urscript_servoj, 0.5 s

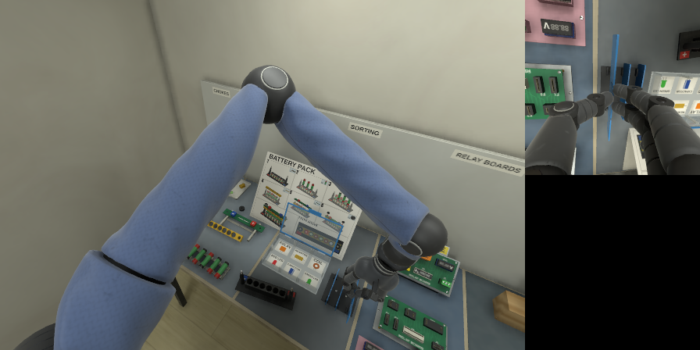R joints 143 61 65 111 68 14 76, -122 -833 85, 13 3 -99, 96 24 13, 0, tips 0 -10 175, 15 9 177, -15 9 177. Torso joints 660. Base. Camera -146 -382 845, 53 -54 -65, -71 -70 1
servoj([2.4939, 1.0727, 1.1299, 1.9457, 1.1797, 0.2490, 1.3274])
rq_move(255)
set_thumb([0.000, -0.010, 0.175])
set_index([0.015, 0.009, 0.177])
set_middle([-0.015, 0.009, 0.177])
set_torso([0.660])
set_base([0.000, 0.000, 0.0000])

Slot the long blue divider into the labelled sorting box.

servoj([2.4828, 1.0571, 1.1295, 1.9614, 1.1830, 0.2530, 1.2894])
set_thumb([0.000, 0.006, 0.167])
set_index([0.015, -0.004, 0.171])
set_middle([-0.015, -0.003, 0.172])
set_base([0.000, 0.000, -0.0003])
